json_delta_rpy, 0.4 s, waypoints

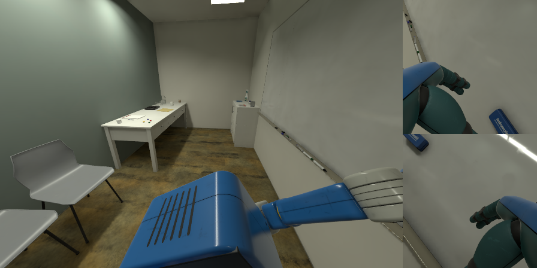R 561 -222 946, 57 12 -82, 80 17 58, 96, tips 15 -12 123, 21 106 124, 4 106 125. L 583 235 1128, 86 -46 -20, -45 -89 9, 96, tips 15 12 123, 21 -106 124, 4 -106 125. Base. Head 86 22. Camera 60 90 1334, 7 93 -37, 100 -7 0

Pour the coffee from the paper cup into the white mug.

{"right": {"position": {"x": -0.3, "y": 0.6, "z": 0.3}, "rotation": {"roll": -0.1, "pitch": -0.1, "yaw": 0.0}, "thumb": {"thumb_x": 0.1, "thumb_y": 0.0, "thumb_z": 0.0}, "index": {"index_x": 0.0, "index_y": -0.1, "index_z": 0.0}, "middle": {"middle_x": 0.0, "middle_y": -0.1, "middle_z": 0.0}}, "left": {"position": {"x": -0.4, "y": 0.7, "z": 0.2}, "rotation": {"roll": -0.1, "pitch": -0.1, "yaw": 0.0}}, "base": {"forward": 10.4, "left": 67.4, "turn_left": 14.5}}
